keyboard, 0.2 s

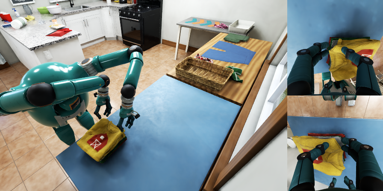R -274 677 583, -16 96 -23, 57 29 77, 31, tips 0 -25 145, 12 23 147, -12 24 147. L -126 678 490, -15 96 -23, -57 -27 -77, 31, tips 0 25 145, 12 -24 146, -12 -24 146. Base. Camera 1574, -2 66 75, 100 3 0

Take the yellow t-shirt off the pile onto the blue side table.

R> f2 L> a1 f2 s1
